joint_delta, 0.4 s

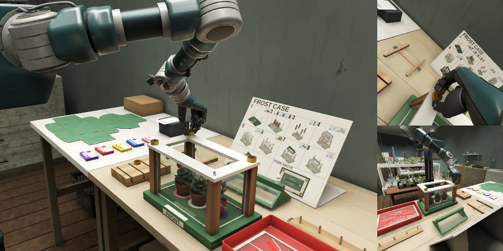R joints 104 32 -128 113 -136 53 -84, 535 -46 214, 1 -1 -100, 99 14 1, 19, tips 15 30 124, 24 65 126, 7 64 125, -10 41 65, -21 39 59. Torso joints 861. Base. Camera -139 -849 565, 61 73 -30, 77 -64 1

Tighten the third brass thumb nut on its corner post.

R466445550479556684689484t501508498i499495499m499495499r500500496l501501496 B500500500
